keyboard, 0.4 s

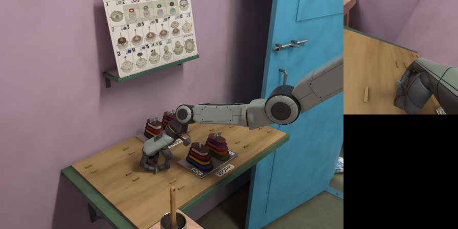R -74 762 996, 0 100 0, -100 0 -6, 5, tips 22 38 127, 24 71 130, 8 53 85, -13 49 75. Base. Camera 777, -1 46 89, 100 2 0

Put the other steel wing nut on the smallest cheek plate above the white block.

> d31 r51 w6 q7 x5 index 1 -2 0 middle 0 0 -5 ring 0 1 -4
